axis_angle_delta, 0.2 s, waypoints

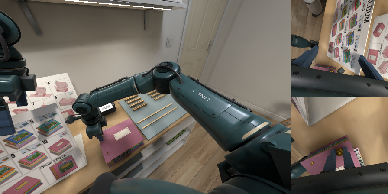R 433 86 70, 0 0 -100, 100 1 0, 19. L 399 238 316, -9 36 -93, 97 24 0, 108. Base. Camera 111 -30 511, 75 -27 -61, -34 -94 0

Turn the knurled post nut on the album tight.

right position: -0.1 0.0 0.1; rotation: 0.00 0.00 -1.00 27.5; gripper: 1.3
left position: 0.0 0.0 0.0
